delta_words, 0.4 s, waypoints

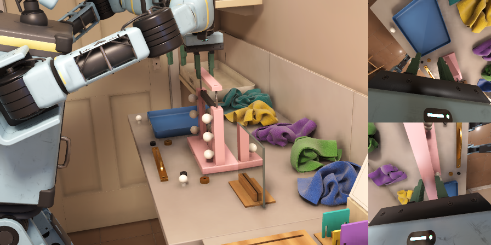R 42 328 1352, 0 100 0, -99 0 -17, 27. L -46 332 1582, 1 100 0, 87 -1 -50, 43. Base. Camera 586, -2 33 94, 100 6 0

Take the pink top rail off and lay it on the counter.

R up 9 tipaway 0 close 27 L right 0 B500500500
